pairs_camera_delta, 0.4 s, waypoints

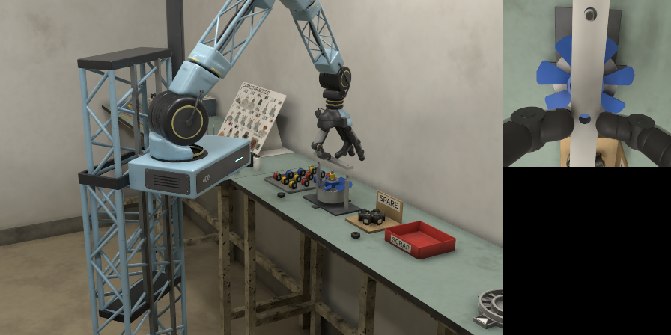R 281 -34 2208, 1 95 30, 89 -15 43, 18, tips 0 -23 159, 30 100 175, 0 18 161, -30 99 175. Base. Camera 793, -1 -96 -30

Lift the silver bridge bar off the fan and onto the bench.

position x=-3 y=-5 z=-7 rotation rx=-0.1 ry=-4.8 rz=-1.4 grip=-15 thumb thumb_x=+0 thumb_y=+7 thumb_z=-4 index index_x=+0 index_y=+0 index_z=+0 middle middle_x=+0 middle_y=-12 middle_z=-6 ring ring_x=+0 ring_y=+0 ring_z=+0 | base forward=+0 left=+0 turn_left=+0.0
